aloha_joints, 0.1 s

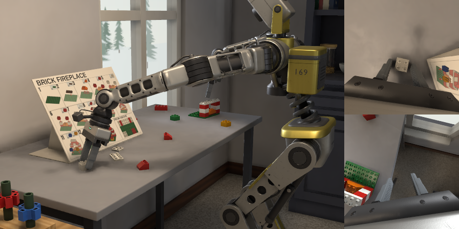R joints 105 63 -120 94 -85 61 3, 494 -348 72, 21 10 -97, 43 -90 0, 50. L joints 84 73 -106 55 -95 54 45, 445 679 21, 20 32 -93, 84 -53 0, 50. Torso joints 309. Base. Camera -439 1731 479, 47 -86 -22, -88 -48 0
[1.458, 1.276, -1.852, 0.956, -1.652, 0.947, 0.791, 0.45, 1.841, 1.107, -2.090, 1.638, -1.475, 1.057, 0.045, 0.45, 0.309, 0.000, 0.000, 0.000]

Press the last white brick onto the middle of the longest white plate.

[1.456, 1.275, -1.852, 0.955, -1.652, 0.945, 0.789, 0.45, 1.841, 1.107, -2.090, 1.638, -1.475, 1.057, 0.045, 0.45, 0.309, 0.000, 0.000, 0.000]
